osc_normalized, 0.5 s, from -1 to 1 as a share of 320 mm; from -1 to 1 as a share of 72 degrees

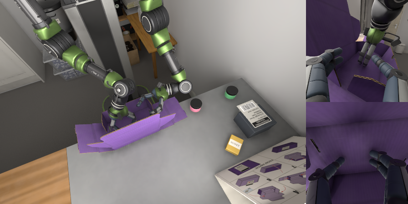R 450 -52 22, 24 4 -97, -2 100 4, 60, tips 0 -39 146, 12 38 147, -12 37 147. L 437 69 92, 45 -89 0, -89 -45 -8, 70, tips 0 45 146, 12 -43 147, -12 -41 147. Base. Camera 847 -5 753, -54 15 -83, 38 92 -8

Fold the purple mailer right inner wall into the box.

[0.000, 0.000, 0.000, 0.000, 0.000, 0.000, 0.08, 0.000, 0.000, 0.000, 0.000, 0.000, 0.000, 0.000, 0.000, 0.000, 0.013, 0.005, 0.001, -0.007, 0.004, 0.021, -0.20, 0.000, -0.022, 0.002, 0.000, 0.020, 0.001, 0.000, 0.022, 0.000, 0.000, 0.000, 0.000]
